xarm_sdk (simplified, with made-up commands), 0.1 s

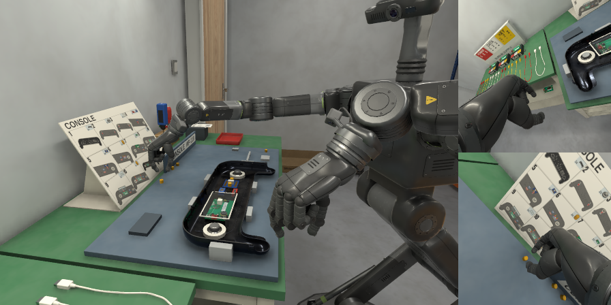R 703 -220 72, -2 0 -100, 100 -3 -2, 12, tips 15 26 124, 16 63 125, 6 43 74, -10 40 66, -21 39 59. L 421 313 166, 0 0 -100, -100 0 0, 24, tips 15 -19 124, 15 -74 125, 6 -43 74, -10 -40 66, -21 -39 59. Base. Camera 580 676 428, -12 -94 -32, -99 12 1
right.set_servo_cartesian([703.4, -219.7, 72.1, -179.1, 0.0, 88.3])
right.set_gripper_position(105)
right.move_thumb(15.2, 26.4, 124.0)
right.move_index(15.6, 63.3, 124.9)
right.move_middle(6.3, 43.3, 74.4)
right.move_ring(-10.2, 40.3, 66.0)
right.move_little(-21.0, 39.1, 59.2)
left.set_servo_cartesian([420.9, 312.6, 166.0, -180.0, 0.2, -90.2])
left.set_gripper_position(217)
left.move_thumb(15.3, -19.3, 124.2)
left.move_index(15.1, -74.3, 125.0)
left.move_middle(6.3, -43.3, 74.0)
left.move_ring(-9.9, -39.9, 66.0)
left.move_little(-21.5, -38.9, 59.4)
base.move(0.0, 0.0, 0.0)

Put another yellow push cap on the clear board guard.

right.set_servo_cartesian([708.6, -219.2, 59.0, -179.7, 0.0, 88.1])
right.set_gripper_position(117)
right.move_thumb(15.4, 26.9, 124.6)
right.move_index(15.1, 67.1, 125.3)
right.move_middle(6.2, 43.3, 74.9)
right.move_ring(-10.4, 39.7, 66.0)
right.move_little(-20.6, 39.0, 59.4)
left.set_servo_cartesian([420.6, 312.8, 166.0, -180.0, 0.2, -90.2])
left.set_gripper_position(218)
left.move_thumb(14.9, -18.7, 124.2)
left.move_index(14.6, -73.9, 124.8)
left.move_middle(6.2, -43.3, 74.1)
left.move_ring(-9.9, -40.0, 66.2)
left.move_little(-21.3, -39.5, 58.5)
base.move(0.0, -0.1, 0.0)
